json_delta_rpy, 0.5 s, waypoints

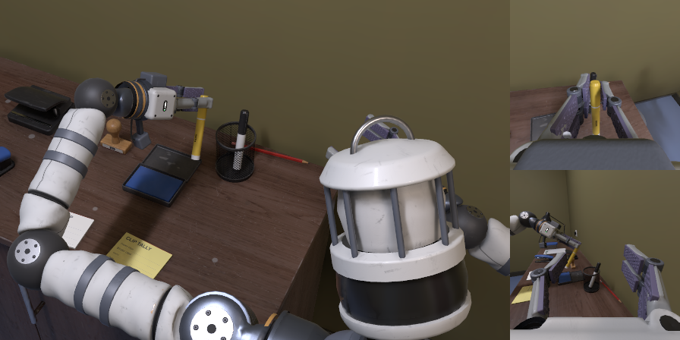R 461 168 986, 36 93 9, 93 -36 0, 86. L 482 467 942, 79 -40 -47, -29 -91 28, 16. Camera -400 8 1799, 65 25 -72, 40 -91 5

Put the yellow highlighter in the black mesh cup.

{"left": {"position": {"x": 60.2, "y": -54.2, "z": 17.4}, "rotation": {"roll": 13.8, "pitch": -22.8, "yaw": -10.7}, "grip": 0.08}}
